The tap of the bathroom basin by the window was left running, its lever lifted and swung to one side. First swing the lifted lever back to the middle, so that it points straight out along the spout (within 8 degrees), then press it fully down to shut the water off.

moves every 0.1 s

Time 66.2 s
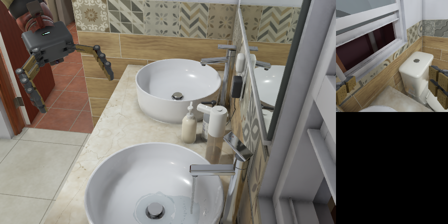C536 R453584372554536424416513447132e368472390

R498498499
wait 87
R508502505501502503500
R519506512502503507500
R532511520503504510500
R539514525504505513460
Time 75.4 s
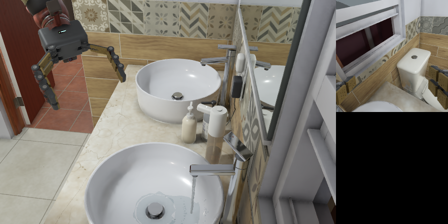C536 R460587376547542423413507451132e375474394

R542515528506504514460
R542514527508503513460
R540513525509501512500
R540513525510500512460
R541514524511498511460
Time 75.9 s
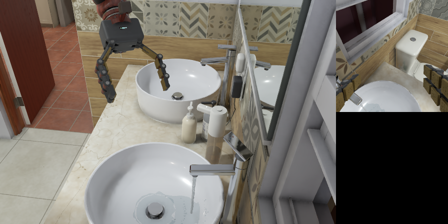C536 R484595390530562427410492457114e392485400

R543515524511497510460
R544516523512496509460
R545517523513495508466
R545517520513493506500
R544518518513492505500
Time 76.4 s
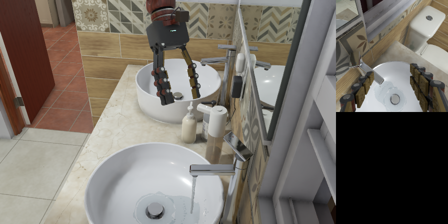C536 R508605403522580444415487449068e409498401

R545518515513492503500
R545519512513491502500
R542518507512491501500
R536517503511492500500
R528513500509493499500
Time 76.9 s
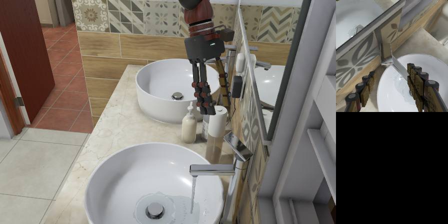C536 R531616408524591465424495436062e422512398

R519509498506494498500
R509503498504497498500
hold
hold
hold
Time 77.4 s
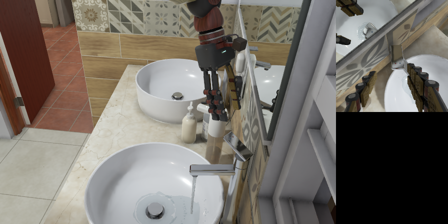C536 R537619408527592472427500432062e424515395

hold
hold
R498498498
R497497498
hold
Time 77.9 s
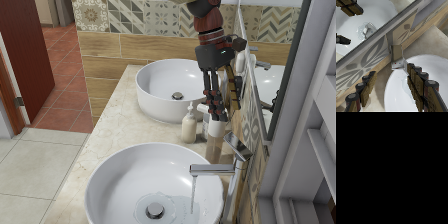C536 R537619407527592472427500432062e424514395

hold
hold
R498498499
hold
hold
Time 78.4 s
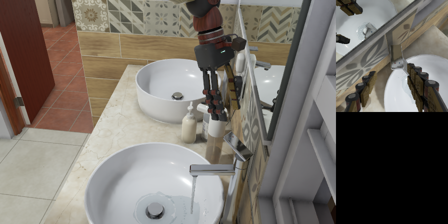C536 R536618407527592472427500432062e424514395

hold
hold
hold
hold
hold
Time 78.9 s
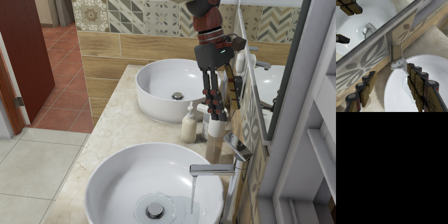C536 R536618407527592472427500432062e424514395

hold
hold
hold
hold
hold
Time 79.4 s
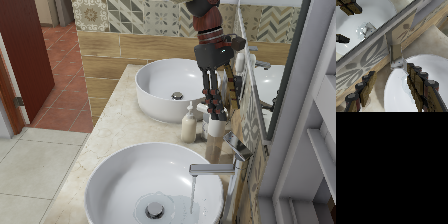C536 R536618407527592472427500432062e424514395

hold
hold
hold
hold
hold
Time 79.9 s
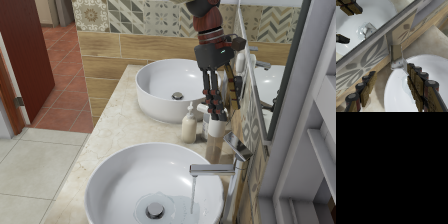C536 R536618407527592472427500432062e424514395

hold
hold
hold
hold
hold
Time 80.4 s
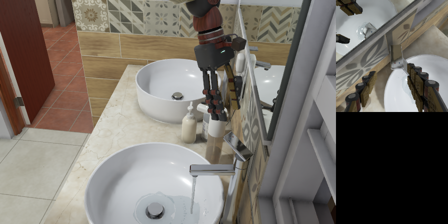C536 R536618407527592472427500432062e424514395

hold
hold
hold
hold
hold
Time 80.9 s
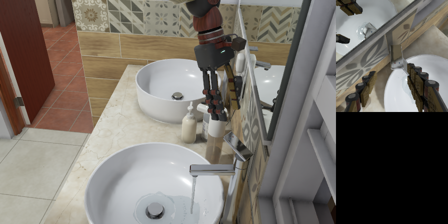C536 R536618407527592472427500432062e424514395

hold
hold
hold
hold
hold
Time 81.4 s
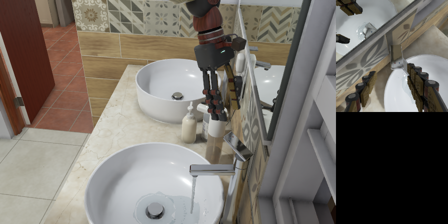C536 R536618407527592472427500432062e424514395

hold
hold
hold
hold
hold
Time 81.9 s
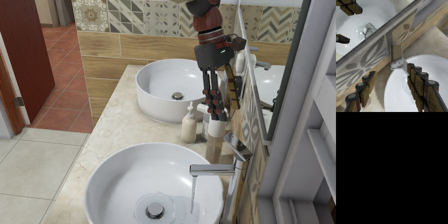C536 R536618407527592472427500432062e424514395

hold
hold
hold
hold
hold
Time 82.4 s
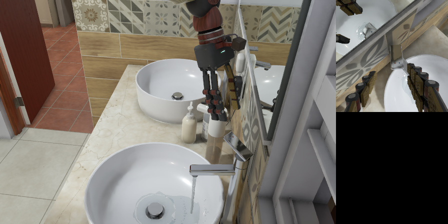C536 R536618407527592472427500432062e424514395

hold
hold
hold
hold
hold
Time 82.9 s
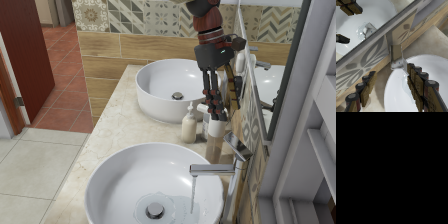C536 R536618407527592472427500432062e424514395

hold
hold
R500504491501499501500
R502510484502499502500
R505518480502499503500
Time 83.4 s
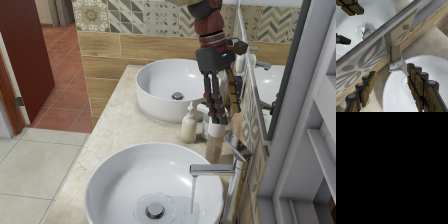C536 R537621405526593473427500431062e425515393

R507522481502499503500
R506527485502500503500
R505528489502500501500
R504524492
R503518494501500500469
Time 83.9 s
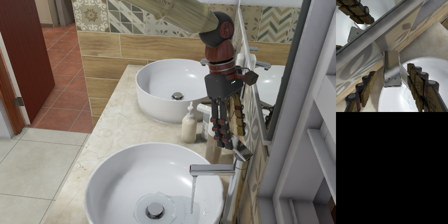C536 R541635398522595476428499431062e431525390

R501511495500500500500
R500507496
hold
hold
R498498499
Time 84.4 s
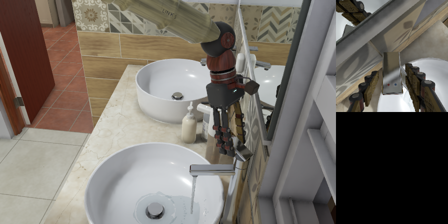C536 R542639397522595476428499431050e432528389

hold
hold
hold
hold
R499498499500500500495
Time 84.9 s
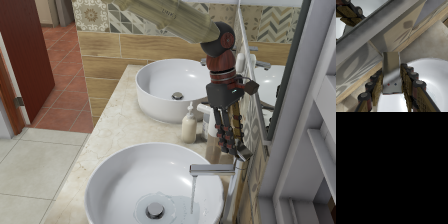C536 R542639397522595476428499431035e432528389

hold
hold
R498498498500496500500
R497498497500491500500
R496498495500487499500
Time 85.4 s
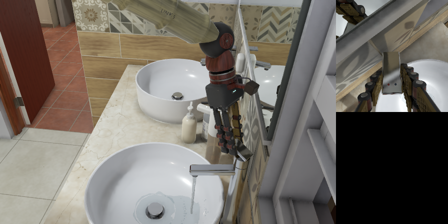C536 R541639396523595477432499427035e432527389

R496498495500484499500
R496498494500483500500
R496497494500483500500
R496498494500483500500
R497498494500483500500
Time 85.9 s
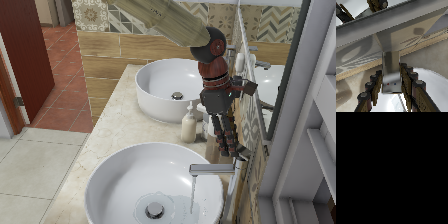C536 R540639394529595486457500410035e429520385

R497498493500482500500
R497498493500483500500
R498498494500486500500
R498498495500489500500
R498500496499493499500
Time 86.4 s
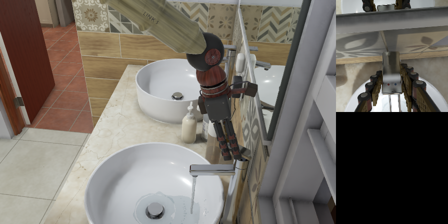C536 R539639392532595495484500401035e428516380

R497502498499498497500
R496506498499500495500
R495510499499501495500
R495513498499500495500
R496515498499500496500
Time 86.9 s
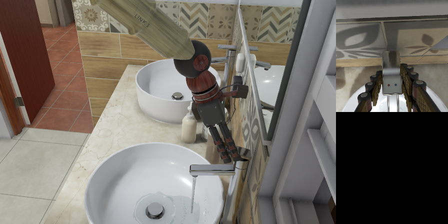C536 R538642392542591494486500401035e426515381

R497514498500500496500
R497512498500501497500
R497508498
hold
hold
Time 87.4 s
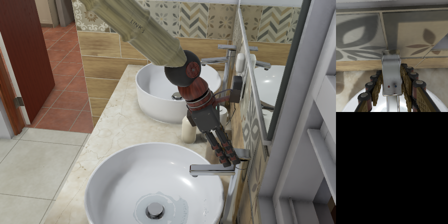C536 R538644392548588494486500401035e426515381

hold
R497507498499500501540
R496507498499500501540
R496506498500501502540
R496506499500501502540
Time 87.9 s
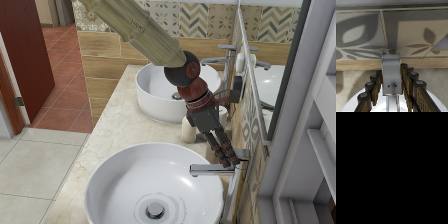C536 R538646392547588493486500401037e426516382

R499500499500500501540
R496494499500500500540
R491487499500500500538
R486480500
R476468502
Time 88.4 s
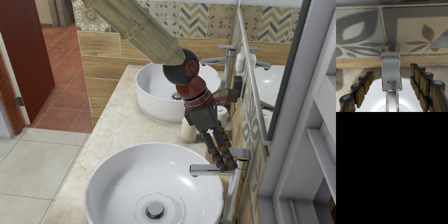C536 R536643392546588493486499401078e424512381

R466460503
R458457504
R455462504
R461472503
R471482502
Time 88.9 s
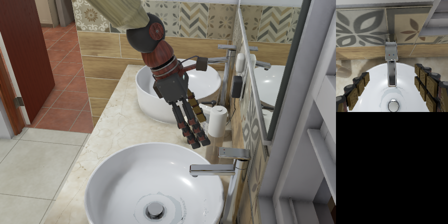C536 R516624395547588493486500401090e407492381

R484492501
hold
hold
hold
hold
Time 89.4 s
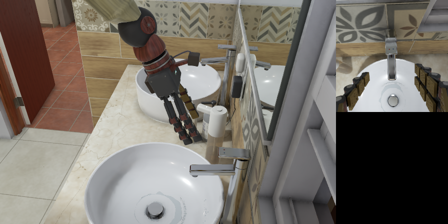C536 R513623395546589493486499401090e404490382

hold
R497497499
R497497499
hold
R498498499
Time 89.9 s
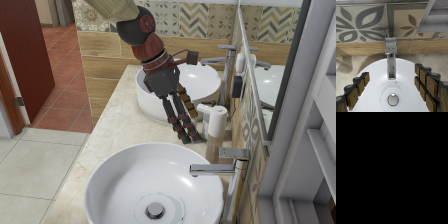C536 R512622395546589493486499401090e404490381

hold
hold
hold
hold
hold
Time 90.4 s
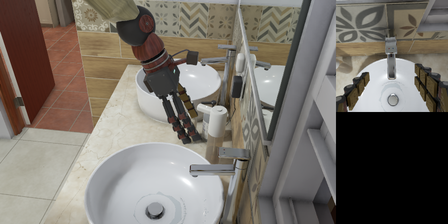C536 R512622395546589493486499401090e404490381

hold
hold
hold
hold
hold
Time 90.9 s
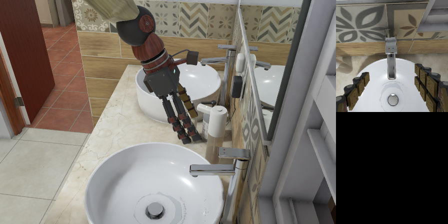C536 R512622395546589493486499401090e404490381

hold
hold
hold
hold
hold
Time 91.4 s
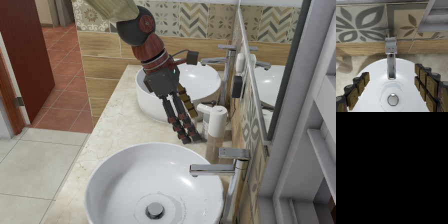C536 R512622395546589493486499401090e404490381

done
